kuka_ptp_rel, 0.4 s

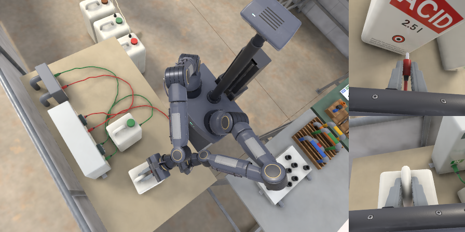R joints -41 58 12 67 103 -62 88, 597 156 220, 76 -10 -65, -12 -99 1, 16. L joints 58 40 51 136 3 -21 148, 448 162 68, 67 -44 -59, -13 -86 50, 13. Torso joints 523. Base. Camera 650 204 1238, -31 -19 -93, -80 58 15

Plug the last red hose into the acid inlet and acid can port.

R: PTP_REL {A1 0.35, A2 -1.19, A3 -2.01, A4 3.61, A5 -0.30, A6 1.62, A7 2.66}
R: GRIP(0.4)
L: PTP_REL {A1 -0.01, A2 -0.03, A3 0.01, A4 -0.05, A5 0.03, A6 0.08, A7 0.01}
L: GRIP(0.0)
